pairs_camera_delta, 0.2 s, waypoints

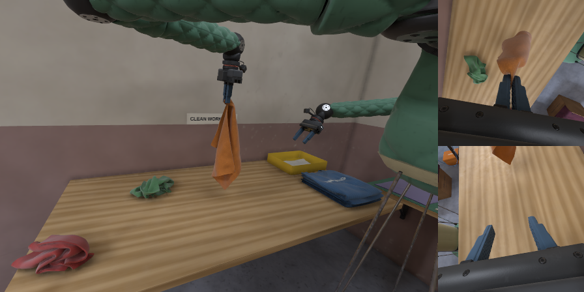R 437 -35 1055, -67 74 -6, -40 -28 87, 60. L 32 -194 826, -11 93 34, 55 34 -76, 5. Base. Camera 531, 7 -96 -28

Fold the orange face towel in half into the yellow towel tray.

R: position x=-12 y=-2 z=+2 rotation rx=-0.6 ry=-0.5 rz=+1.4 | L: position x=+44 y=-2 z=+19 rotation rx=-0.1 ry=+6.2 rz=+2.1 grip=-2 | base forward=+0 left=+0 turn_left=+0.0
